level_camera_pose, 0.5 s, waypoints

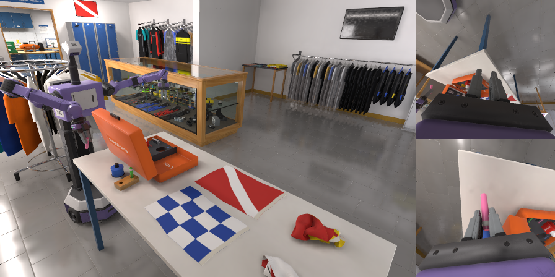R -750 639 1337, 23 97 -11, 42 0 91, 19. L -372 520 1992, 5 88 -47, 99 0 10, 20. Base. Camera 776, 1 41 91, 100 -2 0
R313660584523597489542500591019 L407630748505588453599500510020 B500500500

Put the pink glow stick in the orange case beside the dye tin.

R350657616528592473570500572015
